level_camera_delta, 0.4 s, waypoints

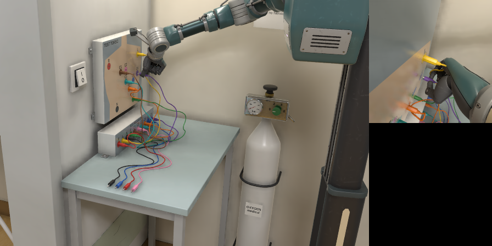R -141 434 1629, -40 91 13, 30 -1 96, 0, tips 17 35 106, 19 55 108, 6 45 62, -10 43 56, -22 42 51. Base. Camera 656, 2 36 93, 100 -4 0

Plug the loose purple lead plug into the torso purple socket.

R495497499502505505499t505527481i507475479m500500501r500500500l500500500 B500500500
